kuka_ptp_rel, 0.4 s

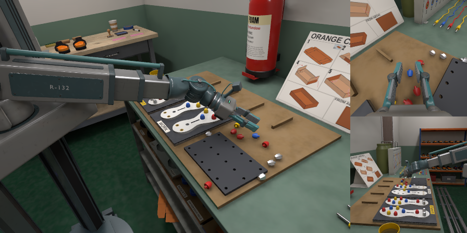R joints -46 72 65 63 -63 -36 -97, 633 427 74, 85 12 -51, 11 -99 -5, 31. Torso joints 706. Base. Camera 740 -208 525, -46 70 -54, 87 47 -12

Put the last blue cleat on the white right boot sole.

PTP_REL {A1 0.07, A2 -0.78, A3 1.4, A4 1.4, A5 -0.65, A6 0.55, A7 -0.24}
